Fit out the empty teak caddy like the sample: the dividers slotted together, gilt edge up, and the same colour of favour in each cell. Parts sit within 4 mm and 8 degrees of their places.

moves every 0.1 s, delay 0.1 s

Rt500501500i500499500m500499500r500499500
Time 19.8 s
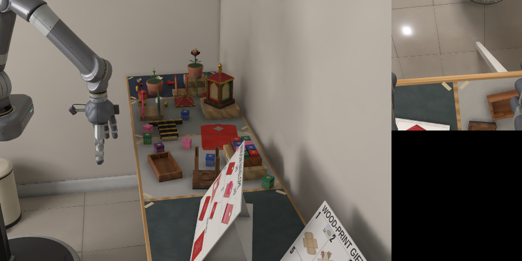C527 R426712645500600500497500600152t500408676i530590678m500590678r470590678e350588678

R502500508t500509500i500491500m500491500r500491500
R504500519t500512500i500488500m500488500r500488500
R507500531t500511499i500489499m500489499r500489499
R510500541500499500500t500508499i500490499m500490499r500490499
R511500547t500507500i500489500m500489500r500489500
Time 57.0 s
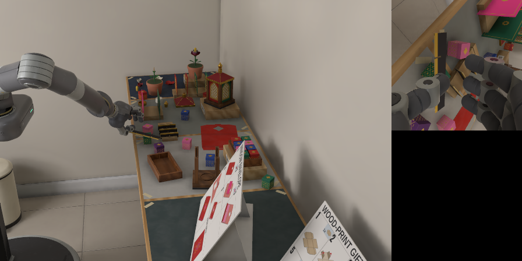C527 R437744755537560571527420554017t500479676i530519678m500519678r470519678e380643633

R499520499509501496500e489563475
R500518499506500497500e489550483
R499515500503500498500
R499511500
R500506500
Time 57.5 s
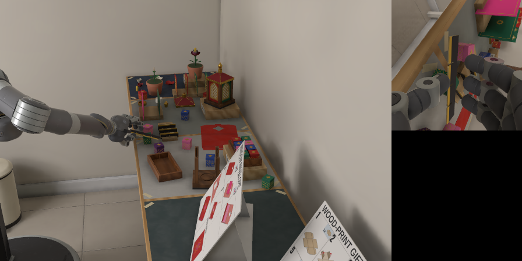C527 R437754755541547578522412541017t500479676i530519678m500519678r470519678e375673621

hold
R500501500
hold
hold
R502502504
R505505509
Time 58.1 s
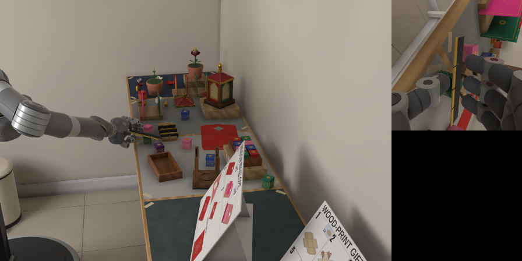C527 R437755755541547578522412541017t500479676i530519678m500519678r470519678e375675621

R506507511
R505506510
R504505509
R504504508
R503503506
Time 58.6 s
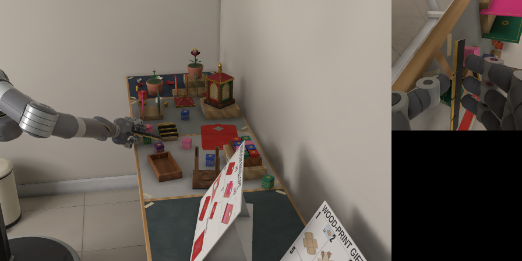C527 R440758760541547578522412541017t500479676i530519678m500519678r470519678e380678625

R502502503
R501501501
hold
hold
R500498500t500505500i500496500m500496500r500496500
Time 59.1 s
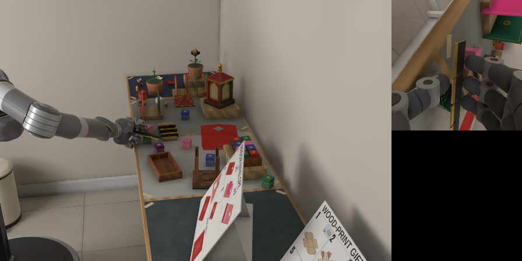C527 R441760762541547578522412542017t500479676i530519678m500519678r470519678e382679627

R500497500
R500495500t500505500i500496500m500496500r500496500
R500494500500499500500t500505500i500495500m500496500r500496500
R500494500t500505500m500496500r500496500
R500494500t500505500i500495500m500496500r500496500
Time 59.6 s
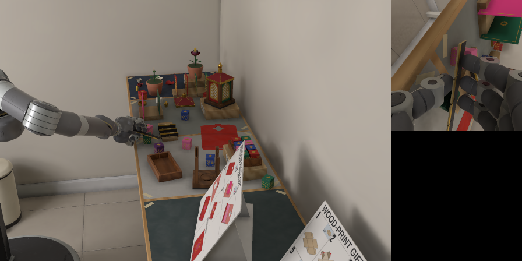C527 R441757762541547578521412542006t500485676i530513678m500514678r470514678e382677627

R500493500t500505500i500495500m500495500r500496500
R500492500t500504500i500495500m500495500r500496500
Rt500501500i500499500m500500499r500501500
R499498500t500505497i500498499m500499499r500498499
Rt500510495i500497498m500497498r500496498
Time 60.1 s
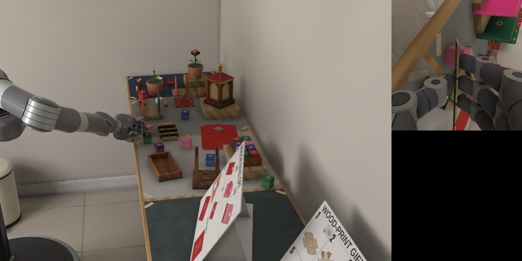C527 R440754762541547578522412542000t500488677i530509678m500511678r470511678e382673627

R500500500t500512494i500495497m500494498r500494497
R500499500
R500490500i500494498r500494498
R500480500
R500474500
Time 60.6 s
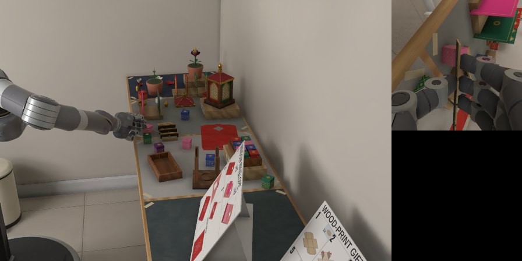C527 R440751762541547578522412542000t500489675i530509678m500510678r470510678e382672627

R500473500
R500476500
R500481500
R500486501
R500491501
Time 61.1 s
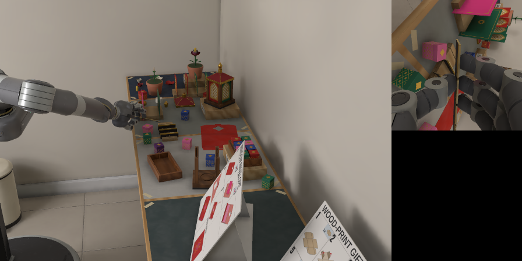C527 R441738762541547578522412542000t500489675i530509678m500510678r470510678e380658627

R500496500
hold
hold
hold
R490508506498497502500
R481517512495494504500
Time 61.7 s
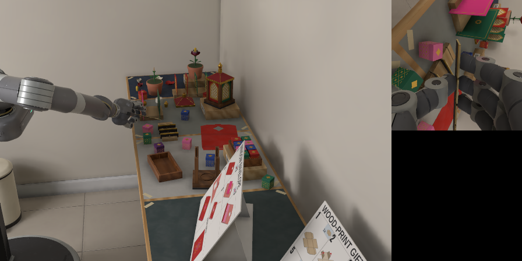C527 R440737762540547578522412542000t500489675i530509678m500510678r470510678e381655629

R478521514494492504500
R478520513494492504500
R479518510494493504500
R479518509494493504500
R479517509494492504500
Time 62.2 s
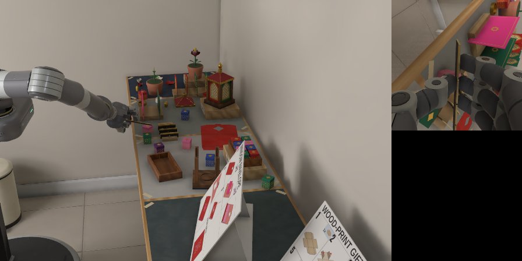C527 R429747768526557578521418553000t500489675i530509678m500510678r470510678e387650638

R478518508493492504500
R473522507491491505500
R467525506489488506500
R466525503488488505500
R469523500488488504500
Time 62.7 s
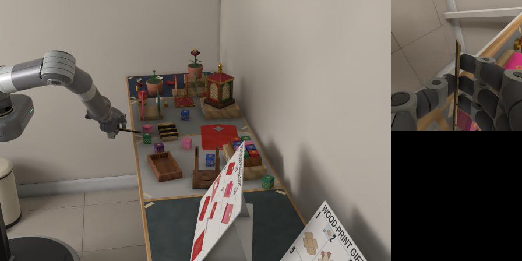C527 R414759772508570571517429568000t500489675i530509678m500510678r470510678e394642654

R472519497487489504500
R475516495487490504500
R479512494487490503500
R483509493488490502500
R486505492488491501500
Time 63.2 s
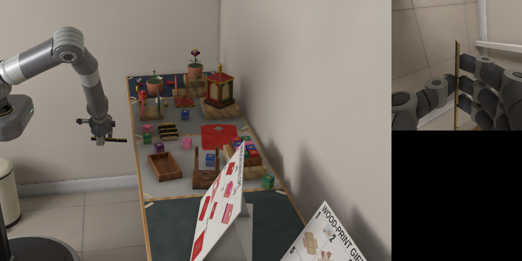C527 R398770770490584553505448585000t500489675i530509678m500510678r470511678e397629679

R489502492488492500500e489475549
R491499494489492500500e486476547
R494496495489493499500e484478543
R496493495490494498500e481479539
R498490496490494498500e479480536
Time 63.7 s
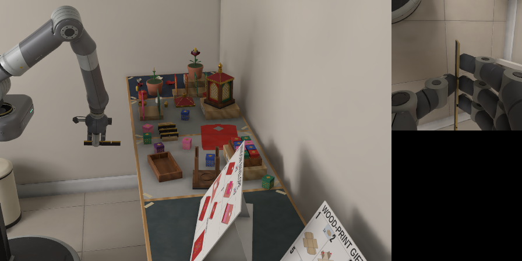C527 R392771765484593532491466594000t500489675i530509678m500510678r470511678e391617702

R499488499491494498500e477481532
R500485501492495497500e476482529
R500482502492495497500
R500480504493495496500
R501479506494496496500
